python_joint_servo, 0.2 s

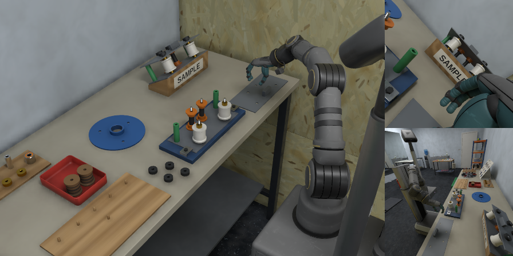R joints 58 35 8 73 44 50 -76, 484 -373 120, 18 1 -98, 98 0 18, 30, tips 13 18 104, 20 60 106, 6 60 105. Torso joints 479. Base. Camera -183 929 1012, 47 -64 -61, -81 -58 -2
arm.servo_j([1.020, 0.604, 0.132, 1.276, 0.764, 0.876, -1.320])
arm.gripper.move(0.030)
arm.move_thumb(0.013, 0.018, 0.104)
arm.move_index(0.020, 0.060, 0.106)
arm.move_middle(0.006, 0.060, 0.105)
torso.move(0.479)
base.move(0.000, 0.000, 0.000)

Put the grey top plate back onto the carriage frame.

arm.servo_j([1.133, 0.894, 0.180, 0.978, 0.866, 0.921, -1.473])
arm.move_index(0.020, 0.060, 0.105)
